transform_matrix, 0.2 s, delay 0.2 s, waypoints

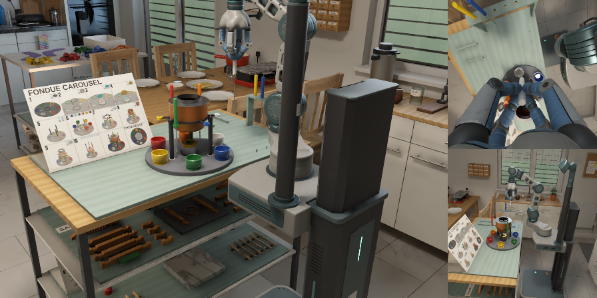R 415 -68 379, 1 -1 -100, -49 87 -1, 7, tips 0 -14 156, 13 0 157, 0 12 157, -13 0 157. Base. Camera -762 990 673, 70 -60 -39, -65 -76 1
matrix: -0.872 -0.490 0.009 0.415 -0.490 0.872 -0.011 -0.068 -0.002 -0.014 -1.000 0.379; gripper: 0.007; thumb: 0.000 -0.014 0.156; index: 0.013 0.000 0.157; middle: 0.000 0.012 0.157; ring: -0.013 0.000 0.157
base: 0.000 0.000 0.000

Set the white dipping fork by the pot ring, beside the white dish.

matrix: -0.727 -0.686 0.007 0.399 -0.687 0.727 -0.001 0.014 -0.004 -0.005 -1.000 0.379; gripper: 0.000; thumb: 0.000 0.001 0.147; index: -0.013 0.000 0.140; middle: 0.000 -0.014 0.140; ring: 0.014 0.000 0.139
base: 0.000 0.000 -0.001
